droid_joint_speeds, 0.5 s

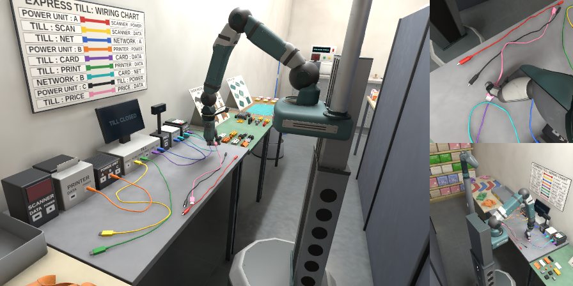R joints 6 49 117 16 -100, 443 -75 863, 2 -60 -80, -8 80 -60, 0, tips 50 49 114, 20 46 119, 5 37 70. Torso joints 752. Base. Camera 107 1126 1343, 24 -90 -36, -96 -28 5

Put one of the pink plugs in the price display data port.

[0.02, 0.02, 0.01, -0.02, 0.09, 1.00, 0.000, 0.000, 0.000, 0.000, 0.000, 0.000, 0.000, 0.000, 0.000, 0.000, 0.000, 0.000, 0.000]
